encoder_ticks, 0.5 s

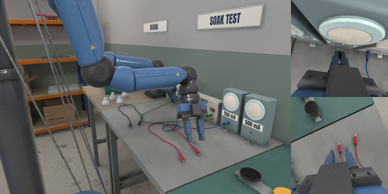R joints 3 6 83 -25 -94 101, 443 -332 50, -11 -42 -90, -97 25 0, 35. L joints -18 20 61 -11 -52 21, 638 68 49, 51 -1 -86, -2 -100 0, 10. Torso joints 770. Base. Camera 11 -802 392, 43 85 -29, 89 -46 -2
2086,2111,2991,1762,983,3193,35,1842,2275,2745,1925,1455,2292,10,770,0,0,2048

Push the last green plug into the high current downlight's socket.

2086,2113,2989,1762,983,3193,35,1846,2306,2697,1919,1477,2294,0,770,0,0,2048
